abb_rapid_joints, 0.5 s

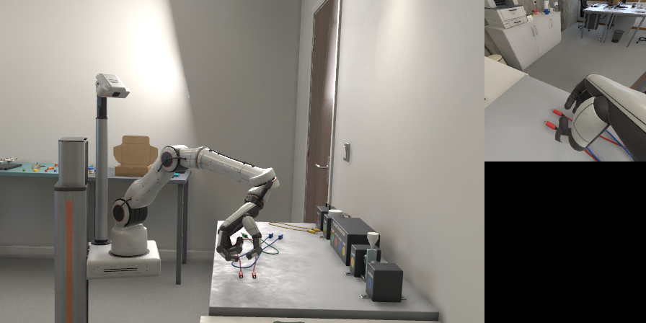R joints 50 40 61 -70 99 122, 389 -661 40, 12 -52 -84, -99 4 -17, 10, tips 24 44 155, 25 88 156, 9 62 105, -14 57 94, -30 55 85. Torso joints 299. Base. Camera 14 -2087 507, 24 96 -11, 97 -24 3
MoveAbsJ [49.9,40.3,60.9,-70.1,98.8,121.8], vmax, fine, tool0;
g_MoveTo 9.6;
Set_thumb [24.5,44.1,154.6];
Set_index [25.0,88.4,156.3];
Set_middle [8.8,61.6,105.1];
Set_ring [-14.0,56.9,93.7];
Set_little [-30.4,55.5,84.6];
Set_torso [299.3];
Set_base [0.0,0.0,0.0];

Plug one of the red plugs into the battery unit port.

MoveAbsJ [50.2,40.6,61.5,-69.7,96.9,123.0], vmax, fine, tool0;
g_MoveTo 9.7;
Set_thumb [24.6,43.9,154.7];
Set_index [24.8,88.6,156.4];
Set_middle [8.7,61.6,105.2];
Set_ring [-14.1,57.0,93.9];
Set_little [-30.3,55.0,84.9];
